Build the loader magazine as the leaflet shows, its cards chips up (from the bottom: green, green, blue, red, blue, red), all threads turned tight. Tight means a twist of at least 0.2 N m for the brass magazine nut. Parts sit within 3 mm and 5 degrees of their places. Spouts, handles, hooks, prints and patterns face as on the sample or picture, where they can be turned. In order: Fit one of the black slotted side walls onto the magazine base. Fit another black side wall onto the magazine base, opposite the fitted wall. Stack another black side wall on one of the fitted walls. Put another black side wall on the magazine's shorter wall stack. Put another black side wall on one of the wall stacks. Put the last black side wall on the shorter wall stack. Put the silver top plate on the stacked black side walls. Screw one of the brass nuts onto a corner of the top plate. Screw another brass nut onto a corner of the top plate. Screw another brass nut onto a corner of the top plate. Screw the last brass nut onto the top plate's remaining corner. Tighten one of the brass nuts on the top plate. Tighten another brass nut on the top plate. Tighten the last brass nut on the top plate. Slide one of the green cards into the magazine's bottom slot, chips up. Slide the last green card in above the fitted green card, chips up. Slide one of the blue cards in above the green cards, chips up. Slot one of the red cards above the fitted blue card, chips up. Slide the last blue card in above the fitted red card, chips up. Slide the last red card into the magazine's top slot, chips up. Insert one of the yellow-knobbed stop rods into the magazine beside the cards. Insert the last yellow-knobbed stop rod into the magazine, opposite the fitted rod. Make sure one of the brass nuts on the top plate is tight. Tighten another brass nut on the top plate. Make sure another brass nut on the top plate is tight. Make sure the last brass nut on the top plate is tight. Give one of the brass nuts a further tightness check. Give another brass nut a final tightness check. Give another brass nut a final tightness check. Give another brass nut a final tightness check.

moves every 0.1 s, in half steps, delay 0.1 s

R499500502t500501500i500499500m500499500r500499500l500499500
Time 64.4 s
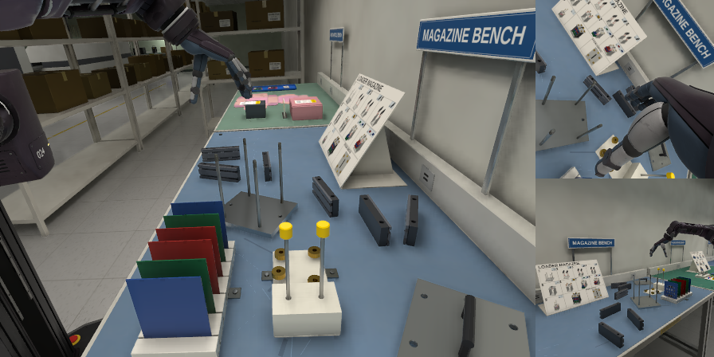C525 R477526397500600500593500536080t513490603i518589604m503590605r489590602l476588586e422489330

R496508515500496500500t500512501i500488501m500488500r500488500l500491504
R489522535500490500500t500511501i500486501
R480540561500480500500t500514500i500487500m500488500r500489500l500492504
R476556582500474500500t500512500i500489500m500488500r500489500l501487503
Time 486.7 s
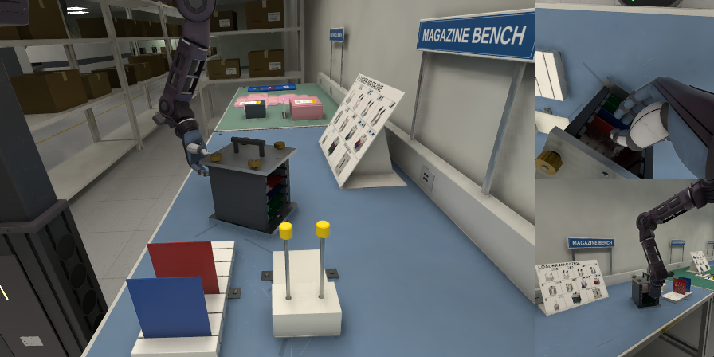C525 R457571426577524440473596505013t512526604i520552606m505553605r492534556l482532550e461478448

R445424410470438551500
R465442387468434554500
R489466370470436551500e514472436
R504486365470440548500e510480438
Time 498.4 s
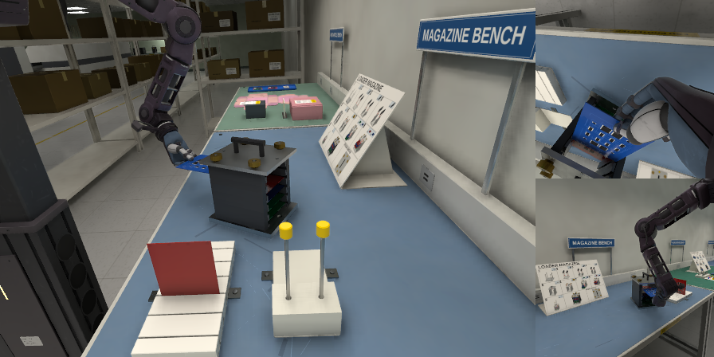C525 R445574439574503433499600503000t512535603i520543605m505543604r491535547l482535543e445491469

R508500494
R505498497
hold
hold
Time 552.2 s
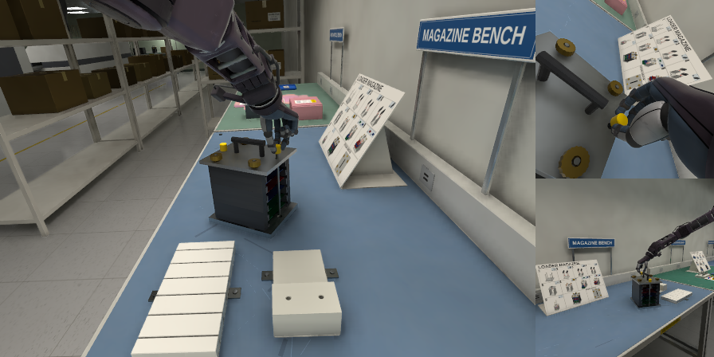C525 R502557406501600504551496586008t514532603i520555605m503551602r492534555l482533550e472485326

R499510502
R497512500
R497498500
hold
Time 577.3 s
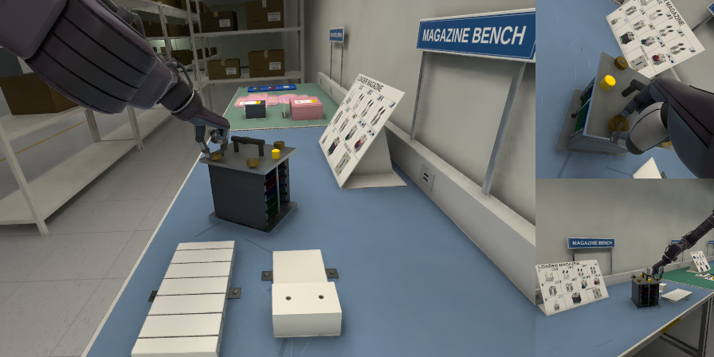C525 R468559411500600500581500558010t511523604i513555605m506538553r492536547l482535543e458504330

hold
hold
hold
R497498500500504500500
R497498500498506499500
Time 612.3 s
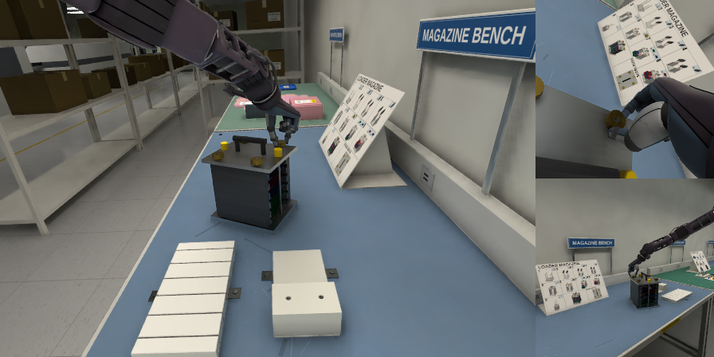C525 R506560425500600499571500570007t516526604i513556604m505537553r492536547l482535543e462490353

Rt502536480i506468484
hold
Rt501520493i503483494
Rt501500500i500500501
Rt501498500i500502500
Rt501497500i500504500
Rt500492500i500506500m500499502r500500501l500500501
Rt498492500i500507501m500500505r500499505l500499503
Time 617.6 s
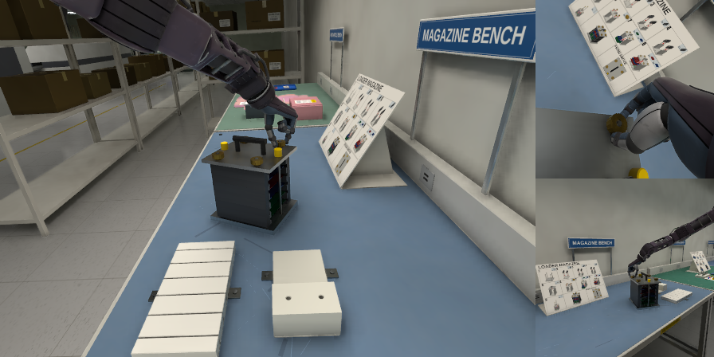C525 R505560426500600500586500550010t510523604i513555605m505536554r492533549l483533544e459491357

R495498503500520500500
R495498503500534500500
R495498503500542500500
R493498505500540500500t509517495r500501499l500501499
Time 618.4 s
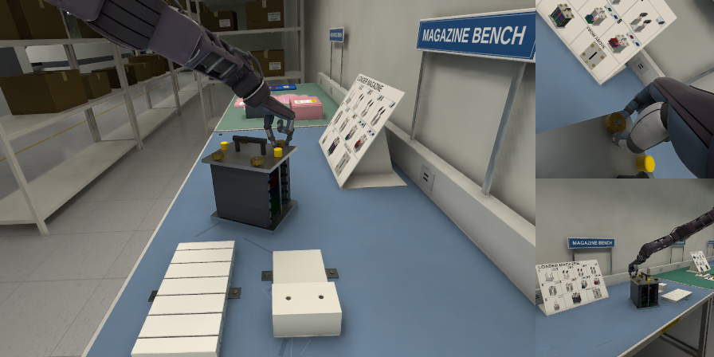C525 R505560425500600499598500520008t509524604i513554605m505537553r492535547l482535543e454490365

hold
hold
R497500503500500500500
hold
hold
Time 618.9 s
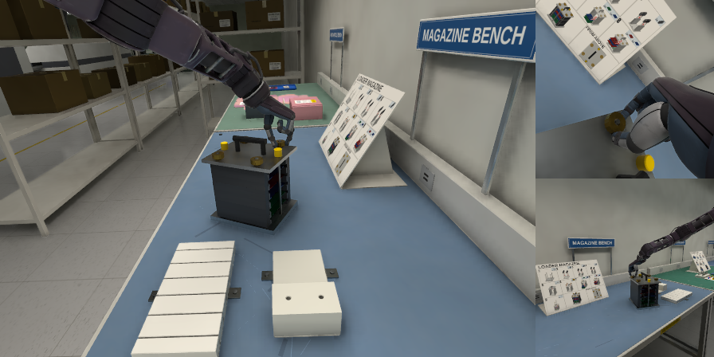C525 R505560425500600499598500520008t510525604i513554605m505537553r492536547l482535543e454490364

hold
Rt510514496i501490497
Rt505506499i501495499
Rt500499500i500501500
Rt500498500i500503500
Rt501496500i500504500
Rt503494500i500506500m500499503r500499502l500499502
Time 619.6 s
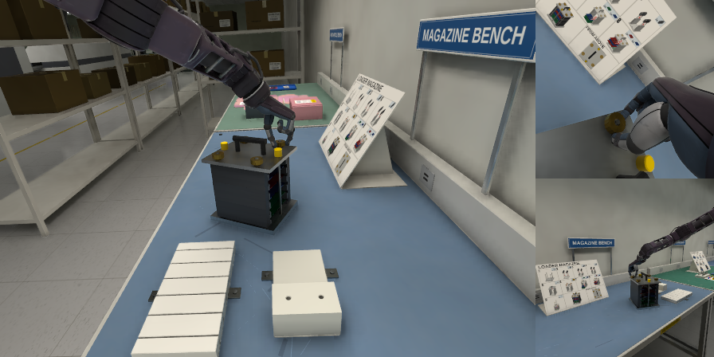C525 R505560425500600499598500520012t509522604i513556605m505537553r492536547l482535543e454490365

Rt503494500i500506500m500499506r500499503l500498505
Rt502496500i500503500m500499506l500499503
Rt501499500m500500505r500499505
Rm500500504l501500501
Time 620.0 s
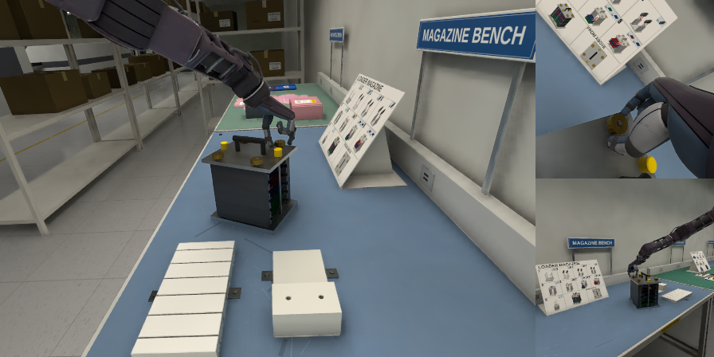C525 R505560426500600499598501520020t512516604i513562605m505536559r492535550l482533546e454490365

Rr500499504
Rr500500502
Rl500500501
Rr500500501l500500501
R497498500500494500500l500500501
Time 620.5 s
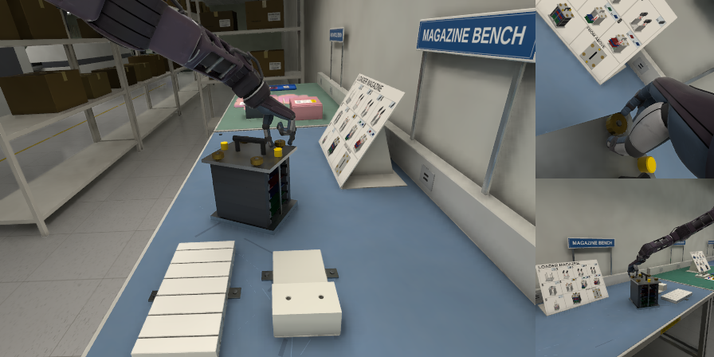C525 R505560426500600499598501520020t512516604i513562605m505536562r492534555l482533548e454490365

R495496503501478498500l500500501
R492496506501456498500l500500502
R493498505500430500500
R496498502500416500500
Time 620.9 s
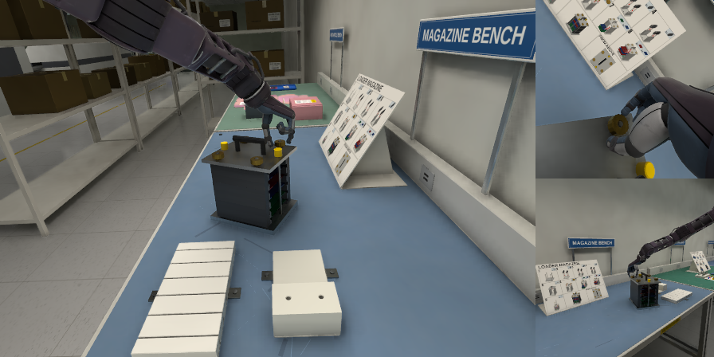C525 R505560427500600499590500544020t512516604i513562605m505536562r492534556l482533550e457491358

R498498499502424501500
R498496499503442500500
R499496502501468498500
hold
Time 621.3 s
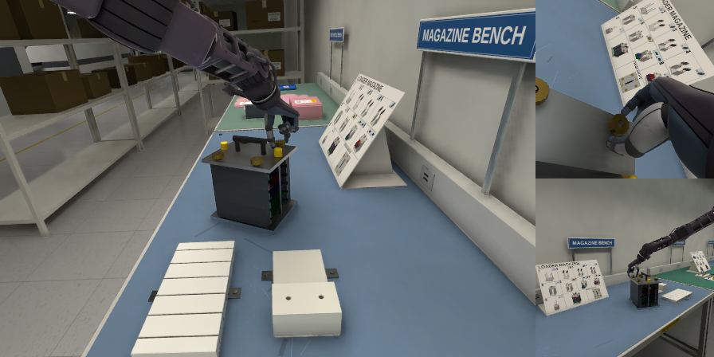C525 R505560426500600500566500575020t512516604i513562605m505536562r492534556l482533550e461490353

R496498502500498500500
hold
Rt500501500
Rt500504500i500498500
Rt500501500i500500501
R497500500500494500500t500503500i500498500
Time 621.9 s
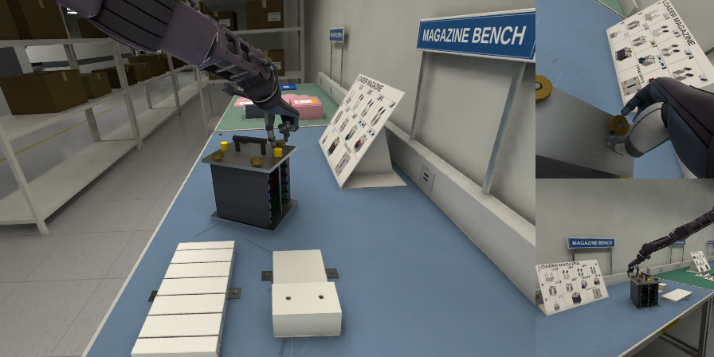C525 R505560427500600500565500576017t512518604i513561605m505536562r492534556l482533550e461490353

R497498500500484500500t500498500i500501500
R497498500500476500500
R498498499500474500500i500501500
R497498500500480500500
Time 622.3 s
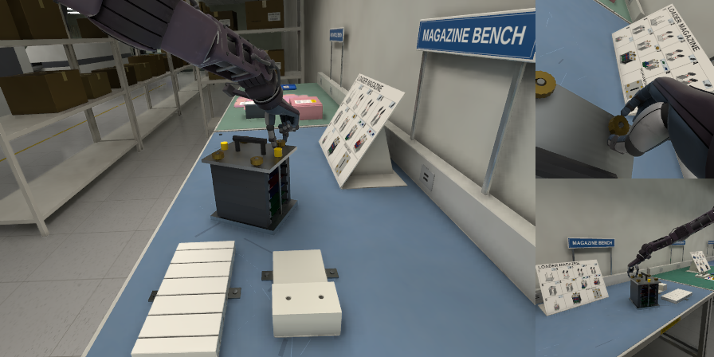C525 R505560427500600500557500582019t512517604i513562605m505536562r492534556l482533550e461490354

R497498500
hold
hold
hold
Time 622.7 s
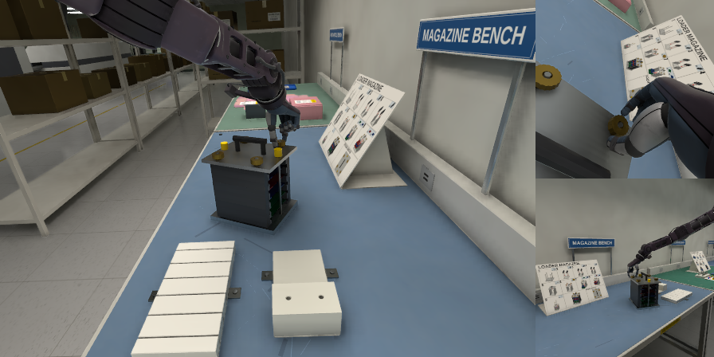C525 R505560427500600500551500586019t512517604i513562605m505536562r492534556l482533550e461490354

hold
hold
R497500497
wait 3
Rt500505500i500496500
hold
Ri500496500
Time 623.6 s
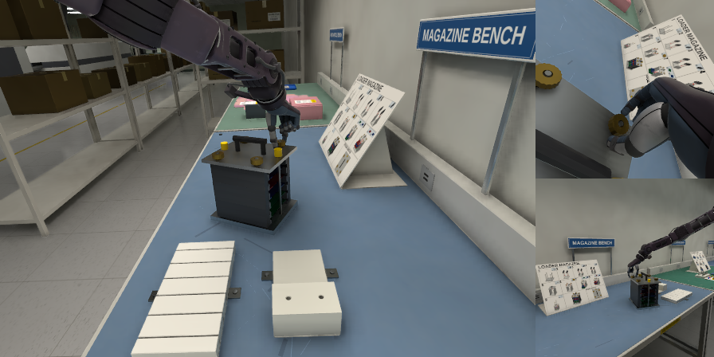C525 R505560426500600500551500586016t512519604i513560605m505536562r492534556l482533550e461490354

Rt500503500i500496500
Rt500501500i500496500
Rt500502500i500497500
R497498500500512497500t501508498i501492498m500500498r500500498l500500499
R497498500498526499500t501515496i502486496m500500497l501500498
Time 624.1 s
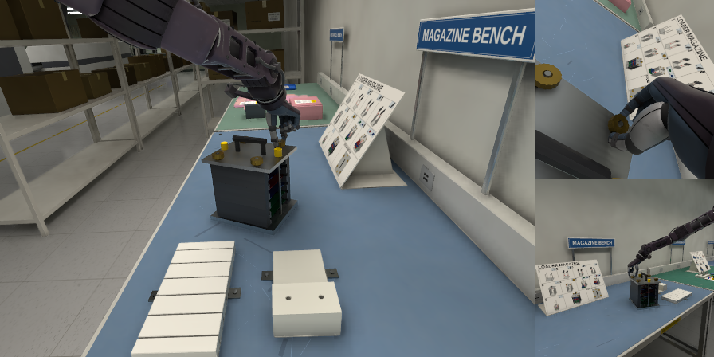C525 R505560426500600500553500585012t512521604i513557605m506536562r492534555l482533550e461490354

R496498499500544500500t501516495i502485495r500500497
R496498499500554500500t502517495i502484495m500500497l501500498
R497498500501552498500t503516496m500500497r500500498l500500498e494502510
R498496499501542498500t505515496r500500498l500500498
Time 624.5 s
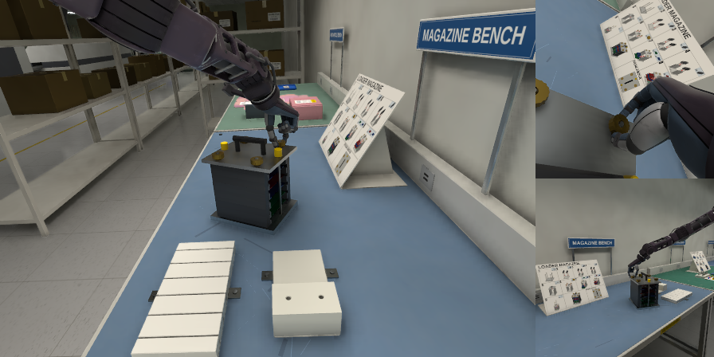C525 R505560427500600500576500565010t509523604i513556605m506536558r492533552l483533547e460491354

R498496499500524500500t507516496m500500497r500500498l500500498
R498498499500512500500
Rm500500497r500500498l500500498
hold
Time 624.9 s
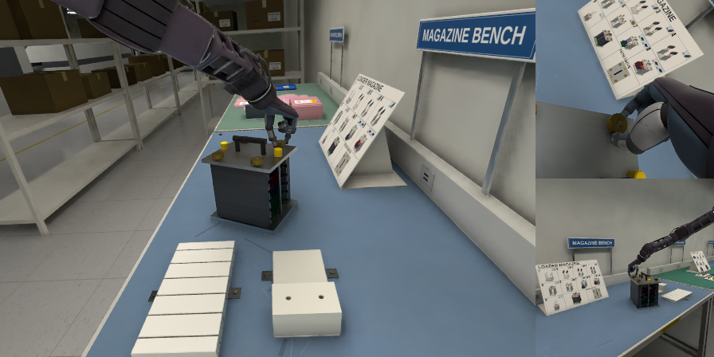C525 R505560426500600500583500556010t510523604i513555605m506536555r492533550l482533545e460491355

hold
R495498503500512500500t506516495m500501499r500501499l500501499
R495498503500526500500
R495498503500544500500
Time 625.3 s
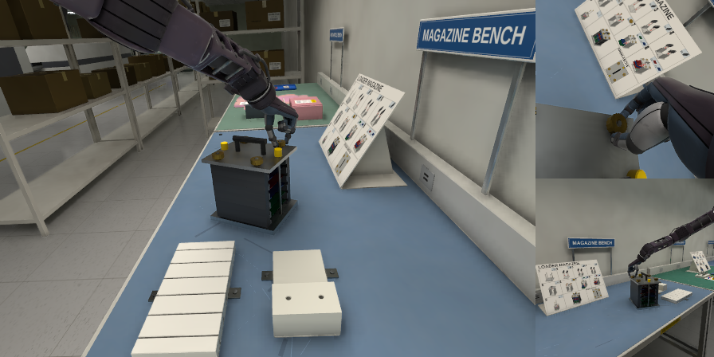C525 R505560426500600500587500550010t510523604i513555605m506537553r492534549l482534544e459491357

R495498503500554500500t508516495i502486495m500501500r499501499l500501499
R493498505500552500500
R493498505500542500500
R492496506500524500500
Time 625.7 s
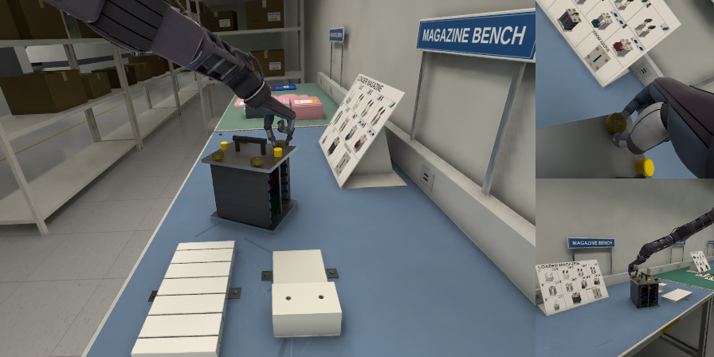C525 R505560425500600499598500521008t508524603i513554604m506538553r491535548l482535543e454490364

Rt511515496i502488497r500501499
hold
hold
hold
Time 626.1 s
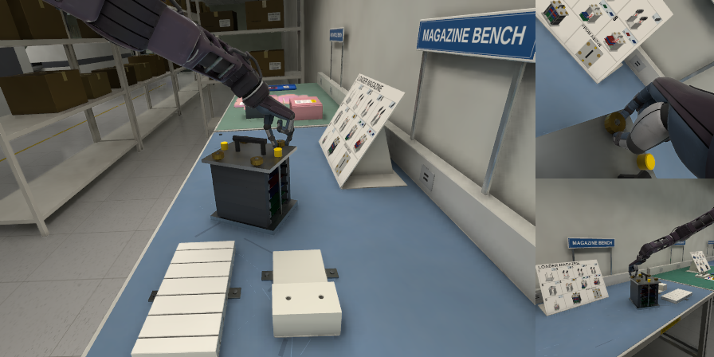C525 R505560425500600499599500516008t509525603i513554605m506538553r491536547l482535543e453490365

R497500503500500500500
hold
Rt512514496
hold
Rt510513496i501489496
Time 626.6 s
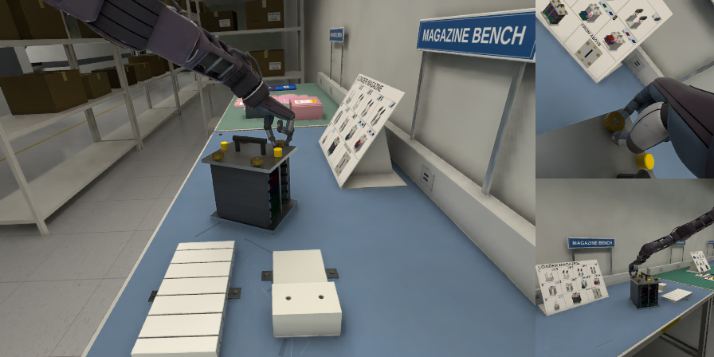C525 R505560424501600499599500516008t510525604i513553605m506538553r491536547l482535543e453490365

R495498506t504506499i500495499
Rt499500500i500501500
Rt499497500i500503500
Rt500496500i500504500
Rt503493500i501506500m500499503r500499502l500499502
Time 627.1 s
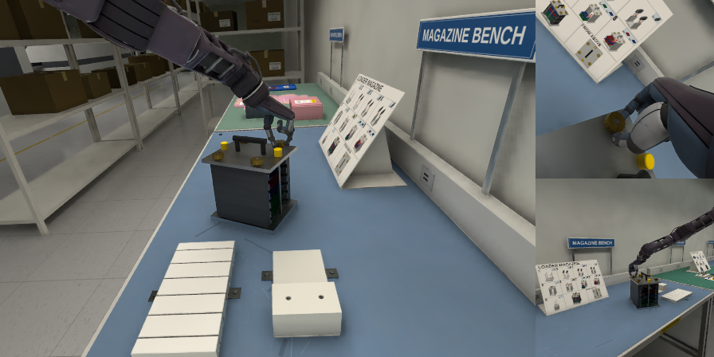C525 R505560425500600499599500516012t508522604i513556605m506538553r491536547l482535543e453490365

Rt504493500i500507500m500499506r500498505l500498504
Rt503496500i500504500m500498506r500500504l500499503
Rm500500505r500500502
Rm500500504r500500502l501500501
